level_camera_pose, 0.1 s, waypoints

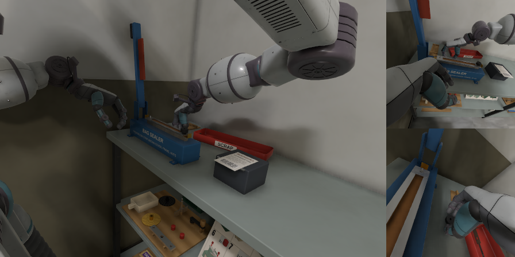R -24 313 917, 0 100 0, -39 0 92, 34, tips 21 30 153, 34 85 155, 10 85 155. L -255 228 738, 53 70 -47, -58 -11 -81, 30, tips 21 -33 153, 30 -83 155, 6 -83 155. Base. Camera 334, 3 29 96, 99 -10 0
R494578479500600500461500592034t500500500i500500500m500500500 L436557434553570453442489419030t500500500i500500500m500500500 B500500500

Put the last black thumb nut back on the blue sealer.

R494578479500600500461500592026t500505500i500494500m499494500 L436557434553571453442490419031
